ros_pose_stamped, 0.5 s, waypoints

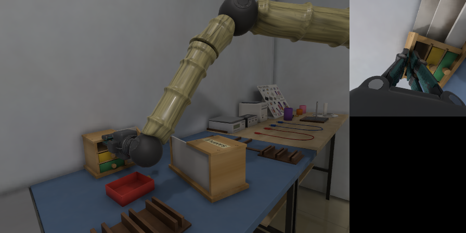R 983 16 131, 88 -48 -5, -5 3 -100, 7. Base. Camera 542 537 306, 35 -92 -16, -94 -34 -5
pose: {position: {x: 0.9827, y: 0.0157, z: 0.1307}, orientation: {x: -0.371, y: 0.624, z: -0.591, w: 0.352}}
gripper: {position: 0.0075}
base: {forward: 0.0000, left: 0.0000, turn_left: 0.000}

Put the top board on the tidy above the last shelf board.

pose: {position: {x: 0.9829, y: 0.0156, z: 0.1304}, orientation: {x: -0.375, y: 0.628, z: -0.587, w: 0.347}}
gripper: {position: 0.0229}
